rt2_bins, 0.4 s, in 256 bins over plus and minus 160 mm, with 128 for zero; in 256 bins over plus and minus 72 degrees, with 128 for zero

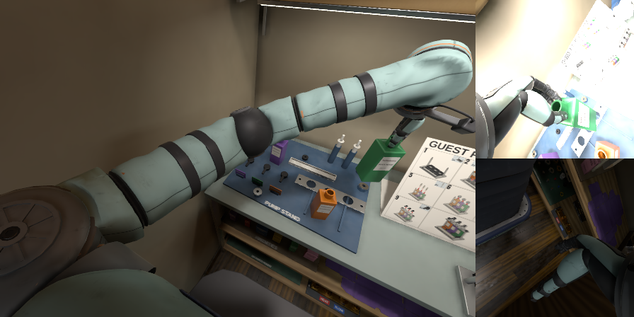R 26 -325 613, -48 -23 -85, 86 5 -50, 81, tips 13 -10 103, 18 89 104, 3 90 105. L 542 -137 1177, -2 -1 -100, -93 38 1, 18, tips 13 -22 104, 18 -53 106, 3 -53 105. Base. Head 27 46. Camera 79 35 1483, 59 32 -74, 46 -89 -2

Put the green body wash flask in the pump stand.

0 128 128 128 128 128 128 0 128 128 128 128 128 128 128 128 128 129 123 128 128 128 130 242 128 128 128 128 128 128 128 128 128 128 128 128 128 128
